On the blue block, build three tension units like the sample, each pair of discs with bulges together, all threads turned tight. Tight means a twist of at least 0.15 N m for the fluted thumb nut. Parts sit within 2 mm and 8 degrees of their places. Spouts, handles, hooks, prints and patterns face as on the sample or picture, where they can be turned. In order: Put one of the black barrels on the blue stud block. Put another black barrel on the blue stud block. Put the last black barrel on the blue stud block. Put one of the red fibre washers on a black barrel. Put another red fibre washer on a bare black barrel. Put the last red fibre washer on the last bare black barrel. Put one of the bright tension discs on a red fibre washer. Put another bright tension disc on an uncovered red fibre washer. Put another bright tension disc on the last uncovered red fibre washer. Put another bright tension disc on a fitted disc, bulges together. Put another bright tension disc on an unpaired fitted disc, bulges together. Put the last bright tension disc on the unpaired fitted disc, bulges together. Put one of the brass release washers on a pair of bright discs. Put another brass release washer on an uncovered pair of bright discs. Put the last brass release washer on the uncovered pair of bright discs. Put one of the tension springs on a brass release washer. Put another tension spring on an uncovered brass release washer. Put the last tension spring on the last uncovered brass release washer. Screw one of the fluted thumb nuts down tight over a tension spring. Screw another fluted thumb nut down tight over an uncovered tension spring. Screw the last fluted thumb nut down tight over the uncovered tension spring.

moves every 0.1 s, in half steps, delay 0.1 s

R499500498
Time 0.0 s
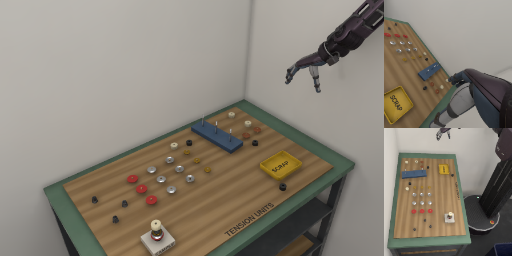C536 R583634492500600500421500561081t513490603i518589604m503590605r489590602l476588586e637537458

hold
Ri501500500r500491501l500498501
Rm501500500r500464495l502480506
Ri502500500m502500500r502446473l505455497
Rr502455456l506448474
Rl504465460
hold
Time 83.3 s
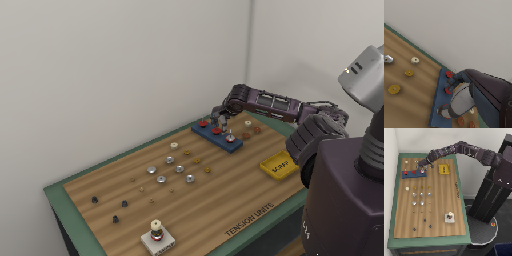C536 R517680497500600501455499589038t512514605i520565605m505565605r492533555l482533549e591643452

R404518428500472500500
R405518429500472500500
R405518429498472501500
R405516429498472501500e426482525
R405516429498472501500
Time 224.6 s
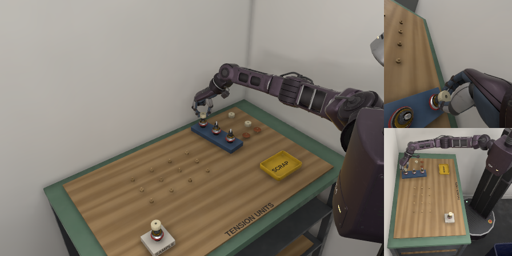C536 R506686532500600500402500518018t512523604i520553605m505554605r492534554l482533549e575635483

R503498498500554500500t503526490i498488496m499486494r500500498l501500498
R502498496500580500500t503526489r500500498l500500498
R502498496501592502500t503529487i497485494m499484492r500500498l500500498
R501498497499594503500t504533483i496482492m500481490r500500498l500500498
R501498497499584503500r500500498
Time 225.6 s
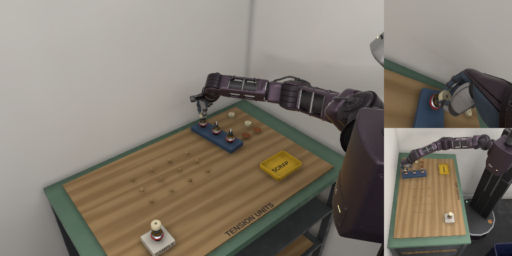C536 R505686532500600500477500597016t513524604i518554605m501552604r491535548l482533544e575638482

R502498496500558500500
R501498494500554500500t503533484i499481492r500501499l500501499e446474489
R501500494499554498500e441444492
R504500495498558501500e430436489
R503498498500554500500e428454471
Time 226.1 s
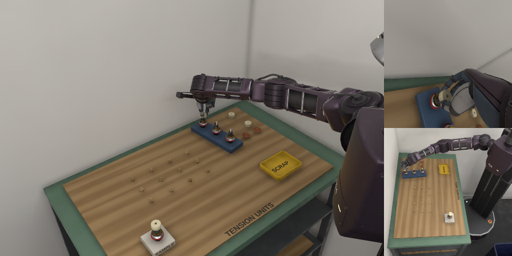C536 R506686532500600500526500597014t510525603i522552604m501552604r491535547l482534543e562633478

R502496499500546500500
R502496499500538500500m503481490l500501500
R504496495500528500500t511532484i495485493e418498428
R506496491500514500500
R505496492
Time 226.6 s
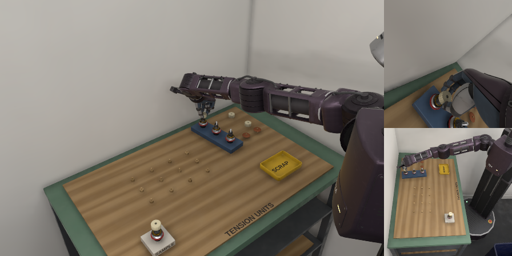C536 R506686532500600500556500583014t505525603i523551604m505553605r491536547l482535543e542628466

Rt513532484i495484493m499481490r500501500e495500496
hold
Rt514533484
hold
R503496493501502502500t515533483i494483492m499480489
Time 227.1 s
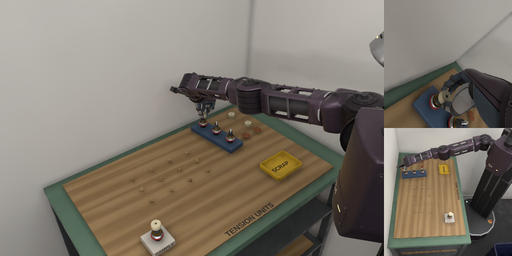C536 R506686532500600500557500582015t507525603i523551604m505553605r491536547l482535543e540628464

hold
R503496493
hold
hold
Rt510529486i500484494m501484491e524500528
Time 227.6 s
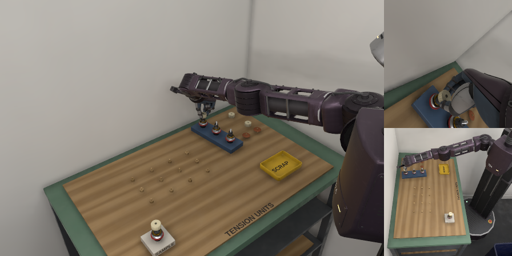C536 R506686532500600501557499582016t510524604i517554605m503552605r491536547l482535543e538628462

R502496492t503510498i503500500m502499499r500497508l501498507e538498542
Rt504523493i501492498m501491496r500498506l501498505e531498531
R503494493t506535484i499485494m500484492r500499503l501499503
R501496494t506536483i498482493m499482491r500500498l500500498
R502498496t505528489i498485495m499484493
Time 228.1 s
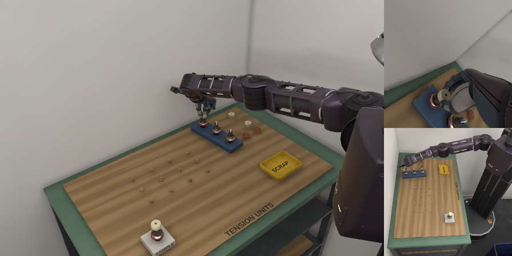C536 R506686531500600501558499582016t511526604i520556605m506554605r492534552l482533548e544627468

Rt506531486i497484494m498483492r500500498
Rt506527489i497486495m500485493r500500498l500501498
Rr500500498
Rr500501498
Rt507531485i497484494m499483492r500501498l500501498
Rt507535482i496482493m498481490
R501498497500500500500t508538479i496480492m498480489r500501499
hold
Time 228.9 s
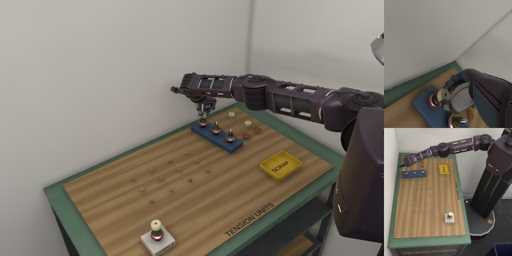C536 R506686531500600501558500582016t511526604i520555605m506554605r492535548l482535543e545627469

Rt508534482i498482493m499482490
Rt510537479i498480492m501481490
R504496495500504500500
Re472502473
hold
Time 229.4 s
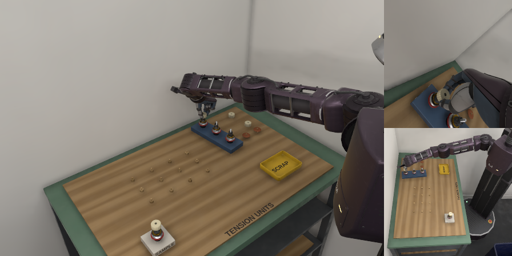C536 R506686531500600500559500581016t512526604i519556605m508554605r492536547l482535543e541627465

hold
hold
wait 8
Rt504521492i499490497m498489495
R496494500502500503500t500499500i500499500m500499500
R485482507506494506500t500498500i500502500m500502500e514500515
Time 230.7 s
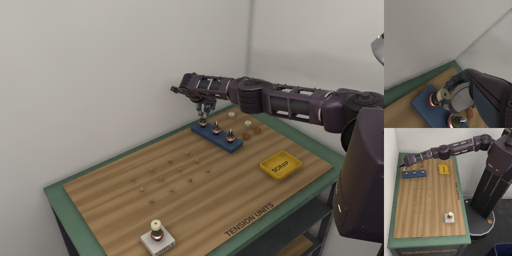C536 R506686531501600500559500581017t512526604i519556605m508554605r492536547l482535543e540628464

R486486504505488504500t501496500i499504500m501504500e532500532
R497498499500486500500t502490500i500510500m500508499r500500501l500500501e542498538
R507510493498486497500i500507500m499506498r500499504l501498502
R509506492496486498500t500494500i501503500m499505499r500499503l501498504
R506500494497486499500t500499500m498501500r500499505l500499503e530490522
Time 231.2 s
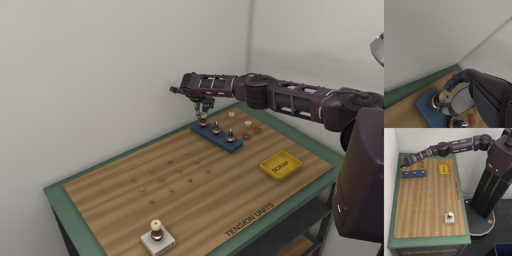C536 R505685532500600501552499586034t513516605i519564605m507563605r492535548l482535544e547627471

R505498497500486500500m498499501r500499504l500500502e524486520
R503498498500486500500t500501500r500499504l500500504
R501498497500486500500r500500502
R501498497500486500500m500499500r500500502l501499502
R502498496500486500500l500500501
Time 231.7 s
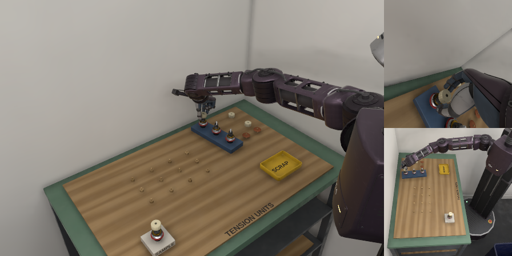C536 R505686532500600500541500591035t513515605i520563605m505563606r492534554l482533549e554625476

R503498498500486500500
R502498499501486502500
R501498497501486502500
R502498496500486500500
R502496496500472500500
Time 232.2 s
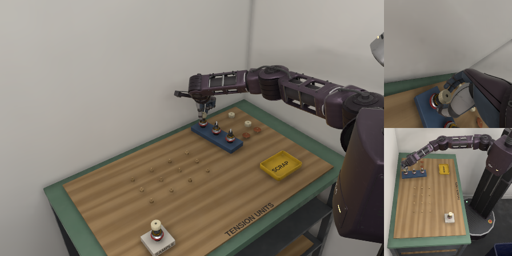C536 R505686532500600501529499596035t513515605i520563605m505563605r492534556l482533550e558624479

R502498499500436500500
R502498499500404500500
R503498498498390501500
R502496496498392501500
R501496497500402500500
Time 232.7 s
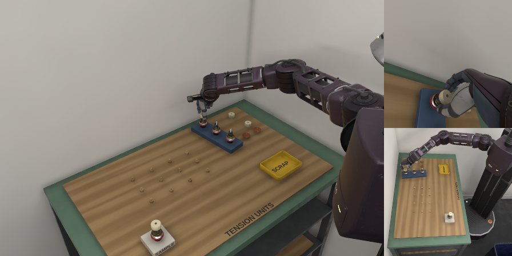C536 R506686532500600500471500596035t513515605i520563605m505563605r492534556l482533550e574622485

R501498497500410500500t500502500i500499500m500498500
R500496500501436502500t500506500i500495500m500495500
R500494500501468502500m500495500
Rt500505500i500495500m500494500
R501500497t500505500i500495500m500494500
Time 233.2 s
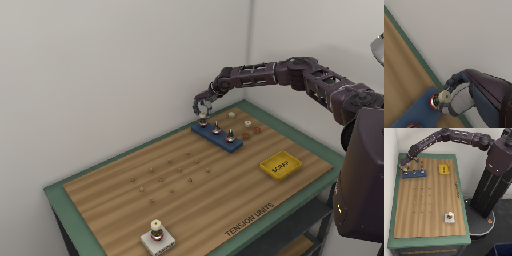C536 R506686532500600500420500559027t513520605i520559605m505559606r492534556l482533550e581622487

Rt500505500i500495500m500494500
Rt500500499i500495500m500499499
Rt500500499i500495500m500500499
Rt501512497i499496499m500493498r500500499
Rt502527491i498490496m499486495r500500498l500500498
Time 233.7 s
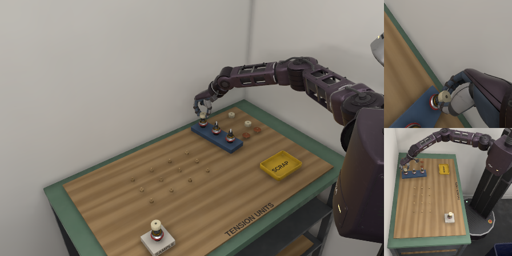C536 R505686532500600500419500559022t513520604i521554606m505556605r492534556l482533550e581622487

Rt503531488i498488495m499485494r500500497l501500498
hold
R501498497500506500500t502528489r500500498l501501498
R501498497500526500500t502529488i498487495m500484493r500500498
R501500497500546500500t501527489m500485493r500500498l500500498
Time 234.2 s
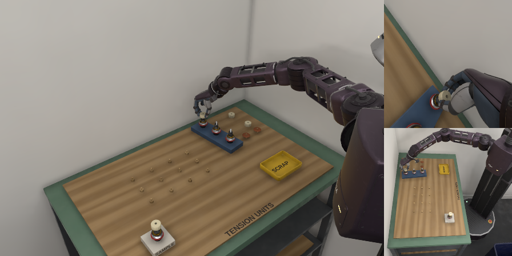C536 R506686532500600500421500562017t514524604i520553605m505554606r492534552l483533547e581622487

R501500497500556500500i497488496r500500498l500500498e486496497
R501498497501560502500t504527489r500500498
R502498499501562502500t507529488m499483492r500500498l500500498
R504498500500556500500t510532486i498487495m499480491r500500498
R506498499500536500500t513535482i498486494m498478489l500501498
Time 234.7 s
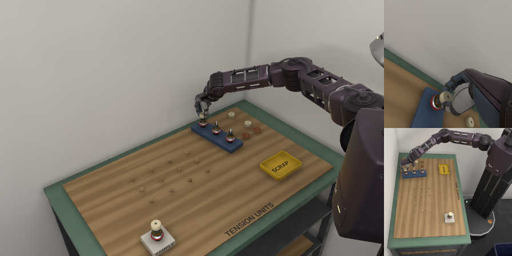C536 R505686531500600501459499591016t506525604i520551604m507556606r492534549l482534545e577622486

R506498499t515536481m496477488r499501499
hold
Rt516536481r500501499l500501499
hold
R506498499499516498500t517536480m496476487r500501499
R506498499499538498500
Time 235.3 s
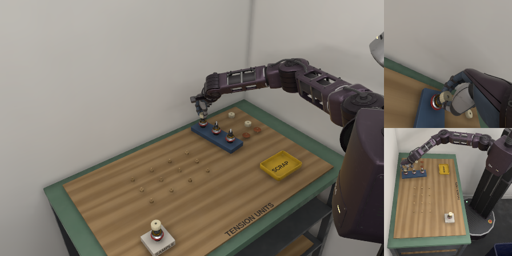C536 R505686531500600501469499595015t506526603i521550604m508556606r492535548l482535543e574622485

R506498499500556500500
R506498499500560500500t516536480i496486494r500501500e451504481
R506498499498548501500
R503496498500500500500
hold
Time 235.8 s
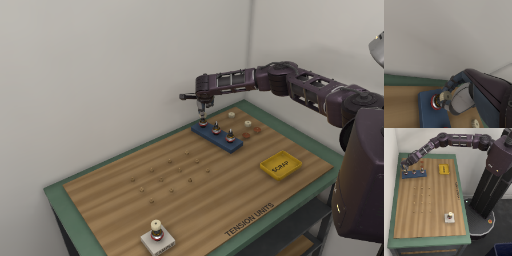C536 R505686532500600501507499600015t510526604i520551604m507556606r492536547l482535542e565623482

hold
R505498497
hold
Rt512535481m498477488
Rt506518494i499493498m498488496
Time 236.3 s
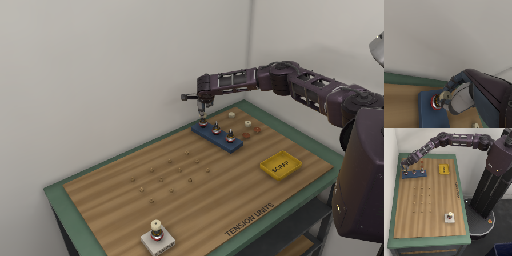C536 R505686532500600501499499600015t513526604i519551605m506556606r492536547l482535542e567623483

R507496496t500499500i500501500m501500500
R510496496t500497500i500503500m502502500
Rt500496500i500504500m501504500
R508496498t500489500i500511500m500509499r500500501l500499502
Ri500512500r500497503l500499503
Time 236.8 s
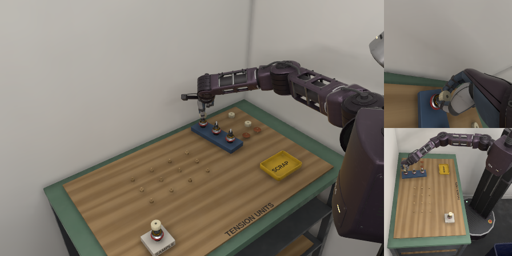C536 R505685532500600501500499600022t513523604i520555605m506559606r492536547l482535542e568623483

R505496497t500493500i500511499m499504499r500498505l501498505
Rt500498500i500503500m499500500r500499503l500499503
R503488498500498500500i500498500m499498500r500500502
R501472497500496500500r500500502l500500501
R508460502500494500500l500500501
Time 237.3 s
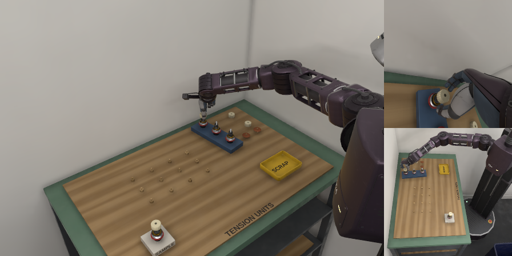C536 R506685532500600501500499600039t512514604i520566605m505565605r492534552l482533547e569623484

R521456511500492500500
R540472527500490500500r500500502l500500501
R560494543500488500500t500501500m500499500r500500502l501499502
R574516555498486501500t500504500i500499500m500498499
R578530558498486501500t501513498i500494499m500494498r500500499l501500500
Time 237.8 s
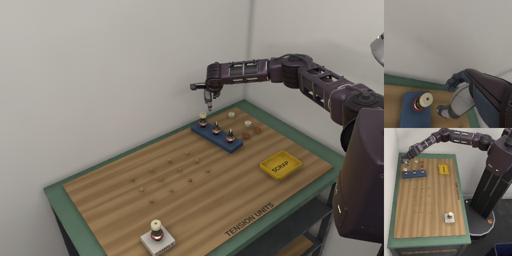C536 R513678537500600501492499600037t512514604i520564605m505564605r492534554l482533549e577619487

R580536557500486500500t500506499i500497500m500497499r499500500l500500501
R579540555500486500500t501513497i500493499m500494499r500500498l500501499
R567542548500486500500t500494501i500502501m500503501r500500501l500500501
R554544537500488500500
R534540524502490499500
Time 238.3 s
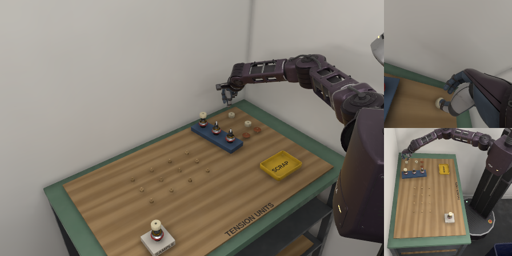C536 R532687552500600500479500598020t513526603i520558605m505558604r492534554l482533549e588621488

R516534511502494499500i500502500
R507520503501496502500
R503508498
hold
hold
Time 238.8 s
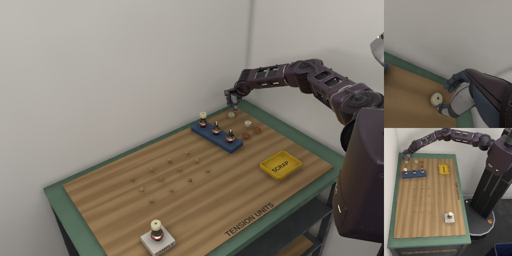C536 R537695556499600500474500597033t513517604i520562605m505563605r492534555l482533550e587624487

hold
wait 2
R498498497
R497500495
hold
hold
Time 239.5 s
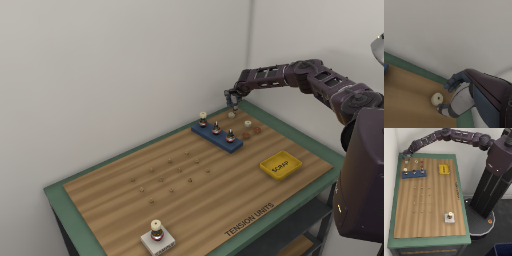C536 R537695555499600500474500597033t513517604i520562605m505563605r492534555l482533550e587624487

hold
R499512498
R498526501499498498500
R498534501
R499528498t500505500i500495500m500496500
R502518496502500499500
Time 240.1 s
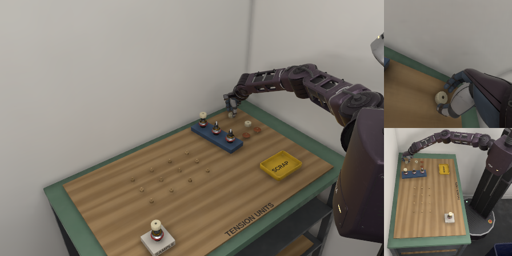C536 R536700556500600499473501596033t513517604i520562605m505563605r492534555l482533550e583628486

Rm500496500
R502502496t500504500i500495500m500496500
Rt500504500i500495500m500496500
Ri500495500m500496500
Rt500499500i500501500m500496500
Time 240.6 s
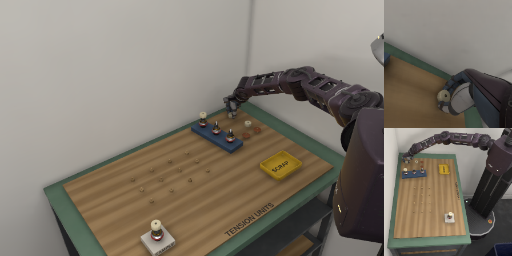C536 R536702556500600500473500596021t513522605i520556606m505556605r492534555l482533550e582630486

Rm500496501
Rt500499500m500498501
Rt500507499i500495499m500500499
Rt500511498i500493499m500499498r500500498l500500498
Rt500507499i500495500m500500499
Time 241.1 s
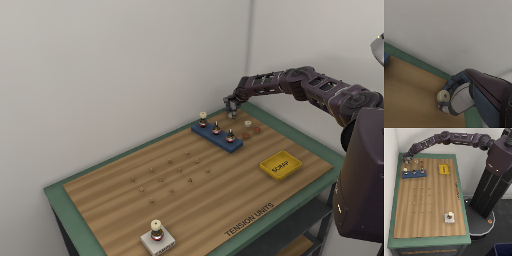C536 R536702556500600500473500596020t513522605i520555605m505554605r492534555l482533550e582630486

Rt501506498i499496499m500498499r500500497
Rt502507498i499495498m500497499l501500498
Ri499495498r500500498
Rr500500498l501500498
R501498497r500500498l500500498
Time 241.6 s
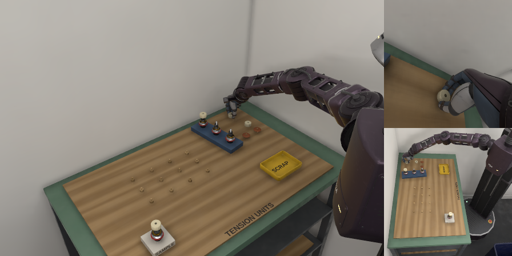C536 R536702556500600500473500596019t513523604i520555605m505554605r492534552l483533547e582630486

Rr500500498
Rr500501498
R500496496t501508498l500501499
R500482496500498500500i499494499l500501499
R496464493r499501499l500501499
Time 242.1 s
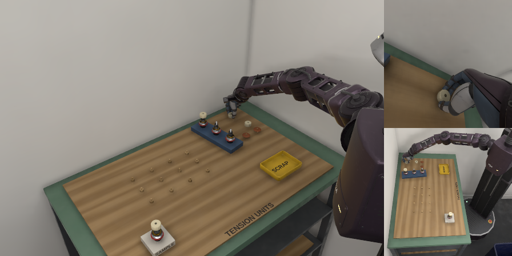C536 R536702556501600500473500596019t513523604i520555605m505554605r492534549l482533545e582630486

R481446484500496500500m500497499l500501499
R459436469500494500500t501509498r500501499l500501499
R443436453500492500500r500501499l500501499
R436440441500492500500r500501499e505470504
R442444428500492500500t502510498i499493498r500501499e508472505
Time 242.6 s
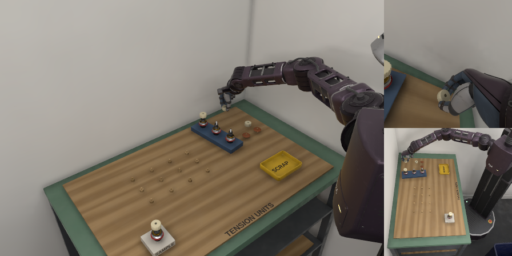C536 R528688549500600500468500595019t513523604i520555606m505554605r492536548l482535543e586623488

R451446420500494500500m500496499e514476503
R465458409500492500500e521482504
R478474403500492500500
R492492411498492501500
R500504425498494501500
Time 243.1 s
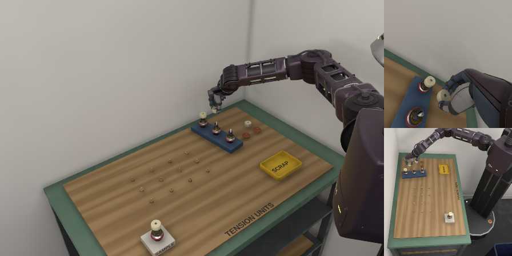C536 R518678528500600501462499593018t513523604i520555606m506553605r492536547l482535543e590617489

R504516449497494499500
R504520472499496498500
R502514487
hold
hold
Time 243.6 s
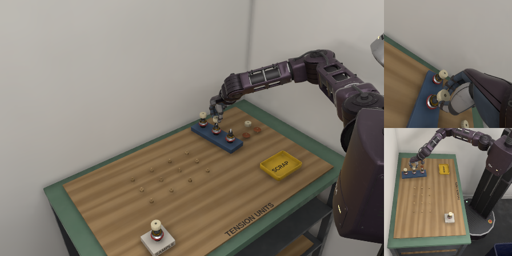C536 R518682519501600500459500591018t513523604i520555606m506553605r492536547l482535543e593617489

hold
hold
hold
R500500500
hold
R500498500
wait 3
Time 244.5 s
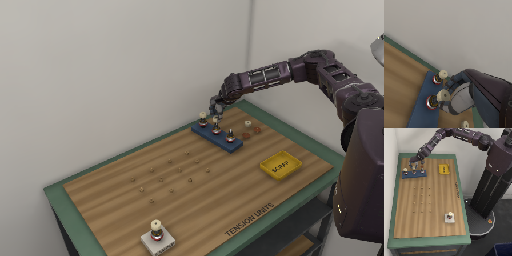C536 R518682519501600500459500591018t513523604i520555606m506553605r492536547l482535543e593617489

R502500499t502514496i498491497m499496498
R502502499m499495498
R503504501t502516496i498490497m500494498
R502508499
R502510499
R501510497
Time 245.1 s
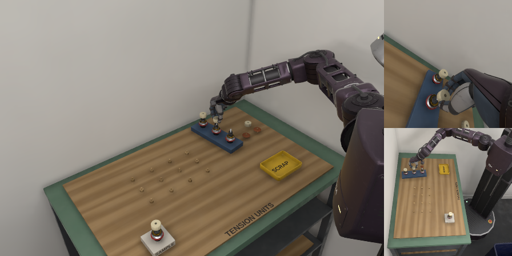C536 R519683520501600500459500591018t513523605i520555605m505553605r492536547l482535543e593618489

R501508497
R501508497
R501506497
R501504497
R501498497
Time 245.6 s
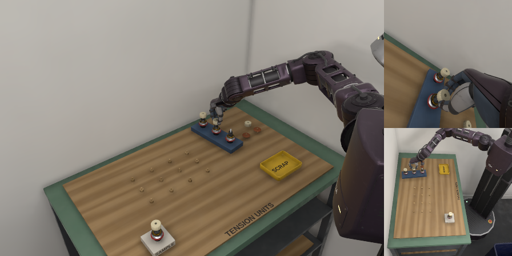C536 R519685520500600500459500591018t513524605i520555606m506553605r492536547l482535543e592618489

hold
hold
hold
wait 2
R501500497501524502500t501515495
R501500497501548502500
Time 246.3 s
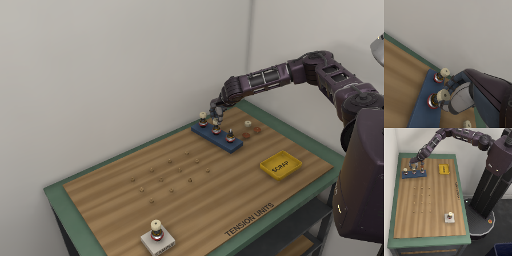C536 R519685520501600500460500592018t513524605i520555606m506553605r492536547l482535543e592618489

R499500498500562500500
R500500500500558500500
R502500499500538500500
hold
hold
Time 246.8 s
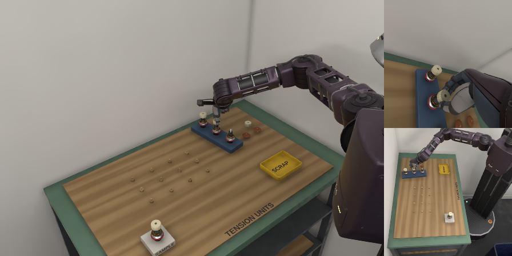C536 R519685520500600500501500600018t512523604i520554605m506553605r492536547l482535543e584621488

hold
Rt501508498i500495499m500497499
R500500500t499500500i500499500m500500501
R498500508t500498500i500502500m500502500
R495500515t500496500i499505500m500505500
R485500521t501492500i500511500m500511500r500500501l500500501
R475500525t502495499i500509500m500510500r500500503l501498503
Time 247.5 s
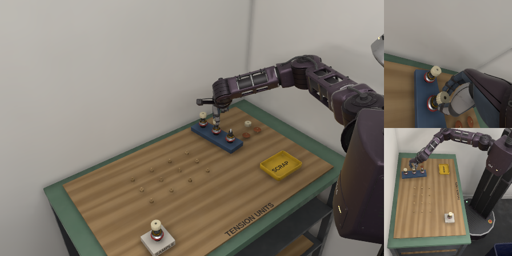C536 R518685521500600500501500600026t511517605i520556605m506554605r492536547l482535543e583621488

R477500531r500499504l500499503
R492500536t504504500r500497504l501497503
R511500533t503508500r500498504l500498503
R529498524t500510500r500499504
R539498506t497510499
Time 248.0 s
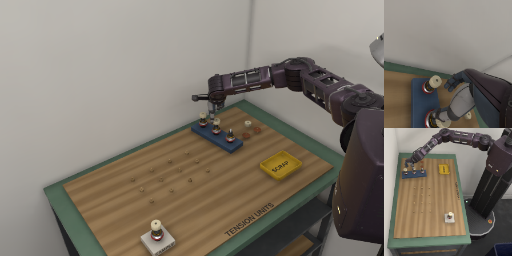C536 R515685528500600500501500600045t517506604i520565605m506564605r492534552l482532547e579622487

R542500488t493508499l500500501
R529500468t491501500r500500501
R509500457t491496501l501501501
R485500460t493493501
R471500471t497491501l500501501
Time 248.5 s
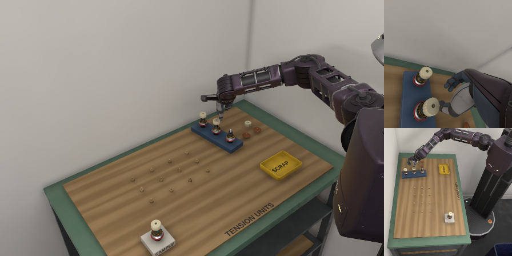C536 R522685526500600500502500600030t512522603i520565605m506564605r492534555l482532549e586621488

R460500489t500491501
R460500508501500502500t505492501e461502494
R471500525t508497501
R489498535t510503501
R512500535t508509501
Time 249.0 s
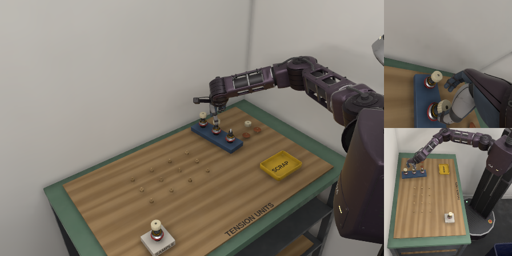C536 R515685525500600500501500600048t507503604i520565605m506564605r492534555l482533550e579621487

R528500527t505512501
R540500508t500513500
R542498488t496511500
R531500469t493505500
R512500458t491497501
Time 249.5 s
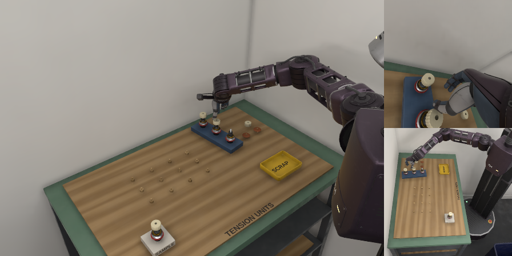C536 R520685529499600501502499600031t523521604i520565605m506564605r492534555l482533550e584621488

R485502457t489492501
R468502468t492487501
R458502486t496486501
R458500505t503487501
R471500525t509493501
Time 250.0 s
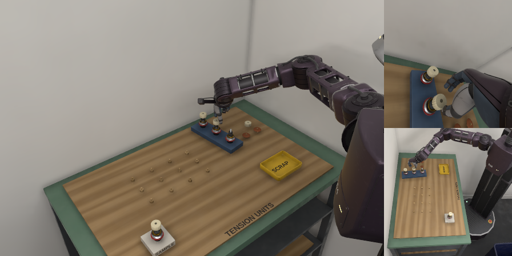C536 R519685523500600501502499600036t502515603i520565605m506564605r492534555l482533550e583621487

R487500536t512500501
R510500536t511507501
R528500527t506511500
R540498508t501513500
R540498489t496513500
